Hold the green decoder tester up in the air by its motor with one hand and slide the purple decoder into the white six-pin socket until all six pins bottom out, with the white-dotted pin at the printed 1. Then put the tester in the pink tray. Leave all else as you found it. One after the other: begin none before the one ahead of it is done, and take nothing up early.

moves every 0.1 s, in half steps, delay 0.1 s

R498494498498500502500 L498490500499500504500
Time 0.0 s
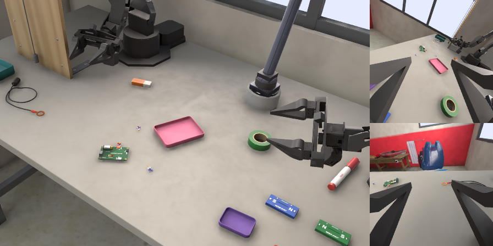C539 R435637485461521410409502540066 L553622404406517529522464591066

R509490483498492502500
R523486457500478502500
R553482425501460504500
R579482397503442507500
R604482381507428509500
R615482375510420514460
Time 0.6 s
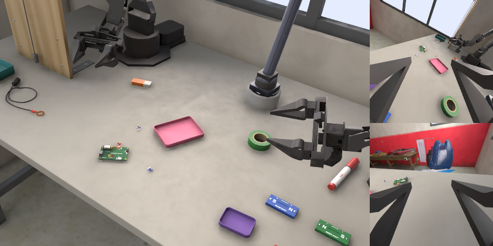C539 R441635477476521405403501525066 L553622404406517529522465591066

R608482374511418518460
R589486375513418522460
R564494379514420525465
R539504383514422527500
R518516389514422529500
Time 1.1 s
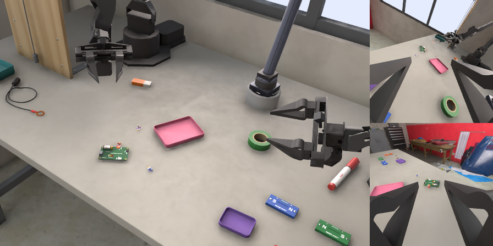C539 R461633453526529408405492471038 L553622404406517529522465591066

R500522397514420529500
R485530406516418529500
R469534418520418528500
R461538429523420530500
R457540440525422530500
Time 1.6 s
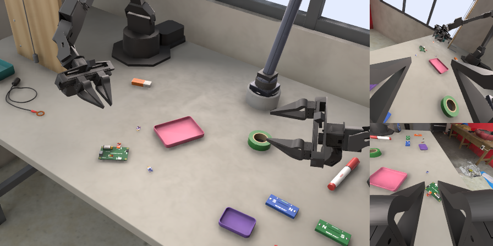C539 R462639433562546437436484425021 L553622404406517529522465591066

R462536447525428532500
R469532452525432534500
R478524460523442534500
R482516471519454531500
R487506480514466527500
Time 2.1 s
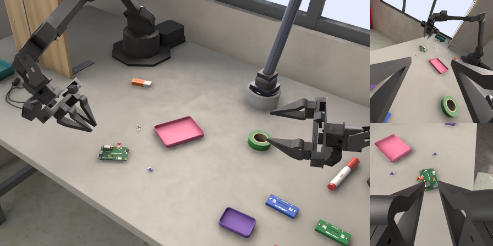C539 R455647423571568481481493402021 L553622404406517529522465591066

R492498485507478519500
R496492489
R499490492499494506500
hold
hold
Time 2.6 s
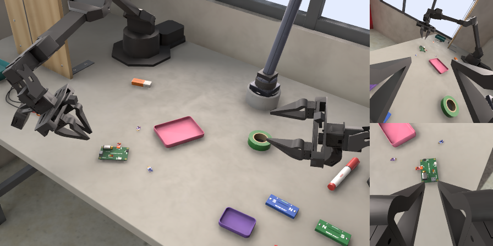C539 R453650421564577497496499400021 L553622404406516529522465591066

R503482494
R511472496492496501500
R518466499489496502500
R530476503488494500500
R539482506488492500500
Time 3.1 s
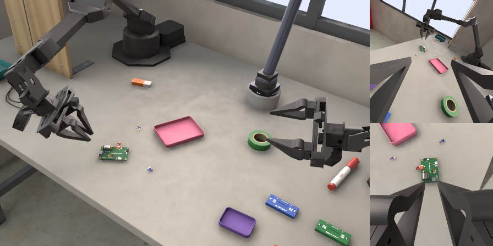C539 R454652422564577498498499400021 L553622404406516529522465591066

R541486507486492500500
R539496506488492500500
R533516507494496499500
R528530504498498500500
R518524501
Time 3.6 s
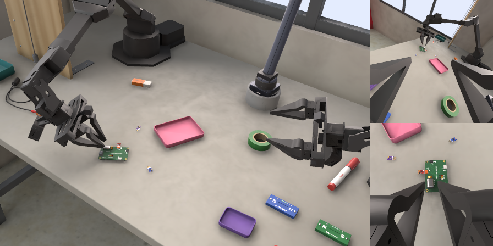C539 R461660425565576501502499400021 L553622404406516529522465591066

R512514498
hold
R506504499
R506504499500500500500
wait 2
R508506503502500500500
R509510506504500501480
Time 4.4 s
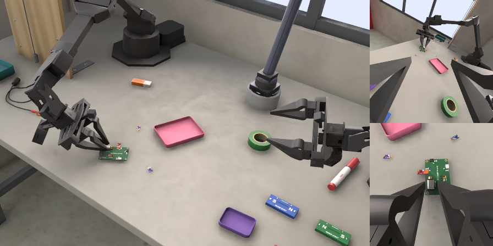C539 R462662425566575500503497400021 L553622404406516529522465591066

hold
hold
hold
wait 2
R499450494495500503500
R494402489489500506500
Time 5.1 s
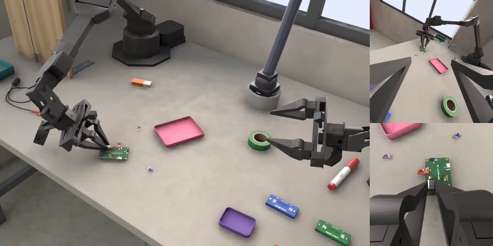C539 R463663425566575500502499400011 L553622404406516529522465591066

R494376489
R494362485483498505500
R496382485
hold
R498432489487500504500
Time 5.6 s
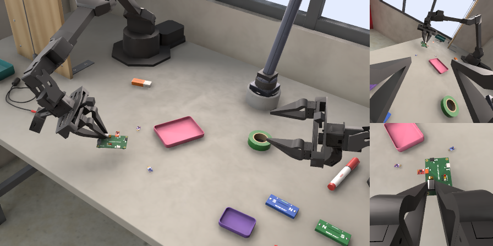C539 R462653425565576501502499400011 L553622404406516529522465591066

hold
R502442488487502504500
R517448482486514500500
R538454476483528495500
R560454465480548489500
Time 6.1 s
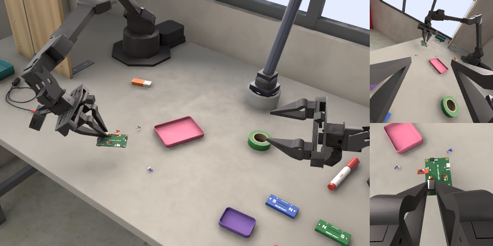C539 R463652424565576498499498400011 L553622404406516529522465591066

R576450456478562484500
R584444447477572482500
R584442445477578482500
R582444446476582484500
R579446450480584485500
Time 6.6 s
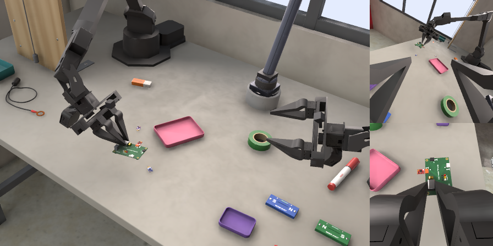C539 R477651416564567463456493410011 L553622404406516529522465591066

R576444454482588483500
R574444455487590480500
R569446462492594476500
R564452470495592479500
R558466477496576497500
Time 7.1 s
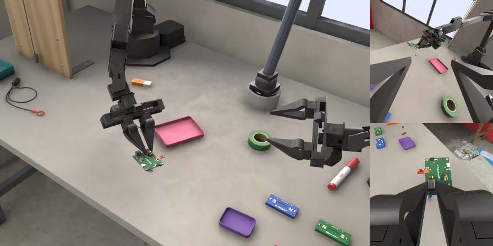C539 R491650408538559428412498452011 L553622404406516529522465591066

R556476481495556519500
R555476483495554521500
R557472483499566508500
R562480492506580491500
R566492507513588480500
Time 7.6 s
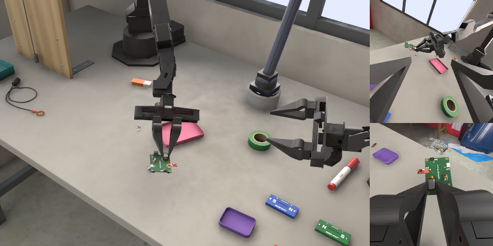C539 R501650405498560420400492496011 L553622404406516529522465591066

R572496520518588477500
R574498528522584477500
R572504532521570481500
R562516528519552485500
R545526523514532490500
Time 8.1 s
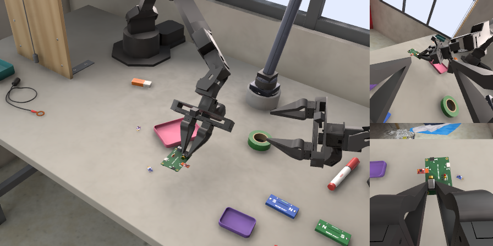C539 R513652409466573440413500549011 L553622404406516529522465591066

R521532518509516495500
R508522511504506499500
R503508505
R502498500
hold
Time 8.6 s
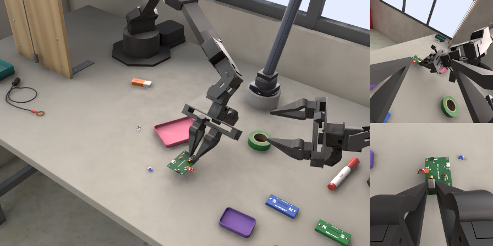C539 R516658412462577448418499558011 L553622404406516529522465591066

hold
R500500500
R496514501498500500500
R494526501
R494532499
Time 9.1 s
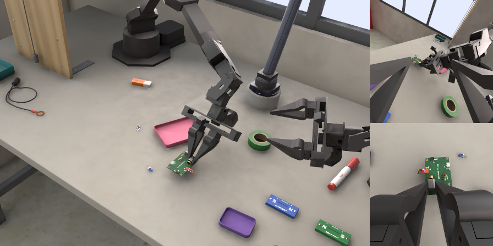C539 R516660413462577449419499558011 L553622404406516529522465591066

R494526499498500500500
R496516497
R496512497
hold
R496514499500500498500
hold
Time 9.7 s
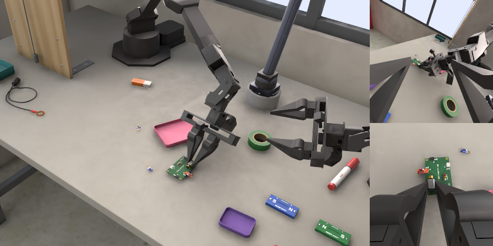C539 R516663413462576448419500558011 L553622404406516529522465591066

hold
R496510501
R493504503500502500510
R493502503500502502500
hold
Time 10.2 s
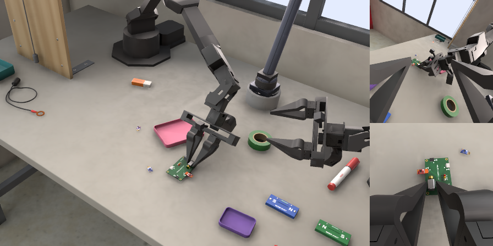C539 R516663413462576447419500558018 L553622404406516529522465591066

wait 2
R498476502498500500500
R504436501494500497500
R506414503492500497500
R505402509492500497500 L498490500502500502460
R488400522488492498500 L488496502501498496460
R460414546488482500500 L472504508501496484460
